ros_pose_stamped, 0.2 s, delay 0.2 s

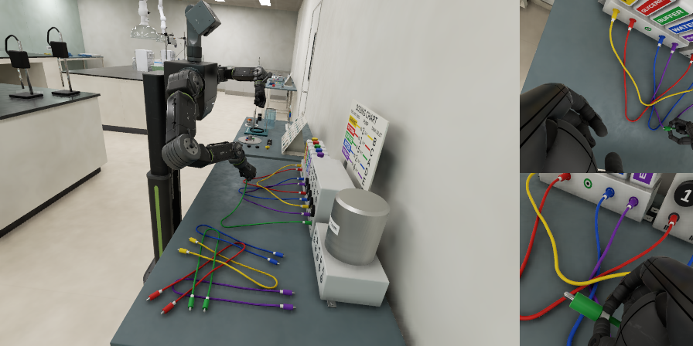R 327 -107 73, -19 43 -88, 98 8 -17, 0, tips 15 30 91, 16 44 92, 6 38 53, -8 36 47, -18 35 43. L 331 240 366, -27 -91 -32, -43 -18 88, 10, tips 15 -23 91, 14 -56 92, 5 -36 62, -9 -34 55, -18 -33 50. Base. Camera 414 -1264 628, -2 91 -41, 99 6 9
right_pose: {position: {x: 0.3266, y: -0.1066, z: 0.0734}, orientation: {x: -0.672, y: -0.699, z: -0.092, w: 0.225}}
right_gripper: {position: 0.0000}
right_thumb: {thumb_x: 0.0152, thumb_y: 0.0304, thumb_z: 0.0905}
right_index: {index_x: 0.0159, index_y: 0.0442, index_z: 0.0916}
right_middle: {middle_x: 0.0055, middle_y: 0.0377, middle_z: 0.0528}
right_ring: {ring_x: -0.0085, ring_y: 0.0360, ring_z: 0.0471}
right_little: {little_x: -0.0182, little_y: 0.0348, little_z: 0.0425}
left_pose: {position: {x: 0.3310, y: 0.2404, z: 0.3662}, orientation: {x: 0.769, y: -0.263, z: 0.024, w: 0.582}}
left_gripper: {position: 0.0101}
left_thumb: {thumb_x: 0.0147, thumb_y: -0.0233, thumb_z: 0.0906}
left_index: {index_x: 0.0143, index_y: -0.0558, index_z: 0.0919}
left_middle: {middle_x: 0.0051, middle_y: -0.0363, middle_z: 0.0623}
left_ring: {ring_x: -0.0087, ring_y: -0.0341, ring_z: 0.0552}
left_little: {little_x: -0.0181, little_y: -0.0328, little_z: 0.0498}
base: {forward: 0.0000, left: 0.0000, turn_left: 0.000}

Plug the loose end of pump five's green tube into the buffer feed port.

right_pose: {position: {x: 0.3897, y: -0.0357, z: 0.0740}, orientation: {x: -0.769, y: -0.574, z: -0.052, w: 0.276}}
right_thumb: {thumb_x: 0.0163, thumb_y: 0.0432, thumb_z: 0.0836}
right_index: {index_x: 0.0180, index_y: 0.0338, index_z: 0.0851}
right_middle: {middle_x: 0.0055, middle_y: 0.0375, middle_z: 0.0530}
right_ring: {ring_x: -0.0090, ring_y: 0.0353, ring_z: 0.0469}
right_little: {little_x: -0.0177, little_y: 0.0340, little_z: 0.0432}
left_pose: {position: {x: 0.3306, y: 0.2407, z: 0.3663}, orientation: {x: 0.769, y: -0.263, z: 0.024, w: 0.582}}
left_gripper: {position: 0.0105}
left_thumb: {thumb_x: 0.0148, thumb_y: -0.0227, thumb_z: 0.0905}
left_index: {index_x: 0.0137, index_y: -0.0558, index_z: 0.0916}
left_middle: {middle_x: 0.0051, middle_y: -0.0362, middle_z: 0.0622}
left_ring: {ring_x: -0.0088, ring_y: -0.0342, ring_z: 0.0553}
left_little: {little_x: -0.0173, little_y: -0.0328, little_z: 0.0491}
base: {forward: 0.0000, left: -0.0002, turn_left: 0.000}
